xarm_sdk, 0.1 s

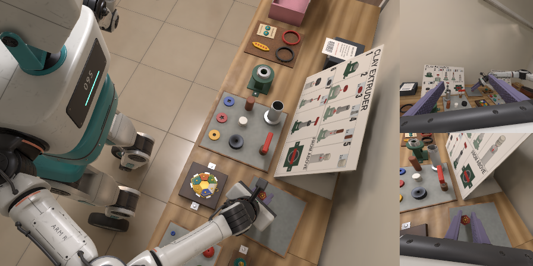R 633 -97 65, 36 50 -79, 81 -58 0, 26. L 266 320 391, 81 -58 -7, -53 -78 33, 128. Base. Camera 481 -360 1011, -7 40 -91, 98 19 1
right.set_servo_cartesian([632.6, -97.0, 65.0, 179.8, -37.8, 54.6])
right.set_gripper_position(170)
left.set_servo_cartesian([265.9, 320.5, 391.0, 102.0, -70.4, 42.9])
left.set_gripper_position(850)
base.move(0.0, 0.0, 0.0)

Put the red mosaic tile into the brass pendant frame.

right.set_servo_cartesian([602.5, -95.4, 65.9, 179.8, -37.8, 64.6])
right.set_gripper_position(118)
left.set_servo_cartesian([265.9, 320.6, 391.0, 102.0, -70.4, 42.9])
